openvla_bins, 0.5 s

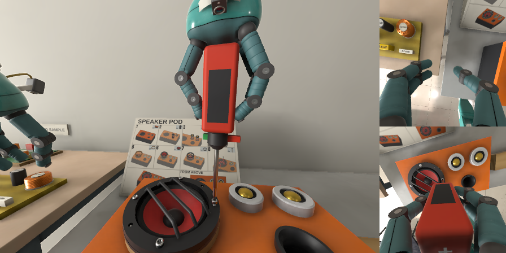R 40 -25 178, 0 99 16, 96 4 -28, 35, tips 0 -26 145, 12 27 147, -12 27 146. L -297 58 230, -3 90 44, 100 4 -1, 40, tips 0 29 146, 12 -28 147, -12 -28 147. Base. Camera 292, 0 -99 -15

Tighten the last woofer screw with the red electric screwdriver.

128 136 129 129 128 128 41 128 128 128 128 128 128 128 128 128 128 128 128 128 128 128 81 128 128 128 128 128 128 128 128 128 128 128 128
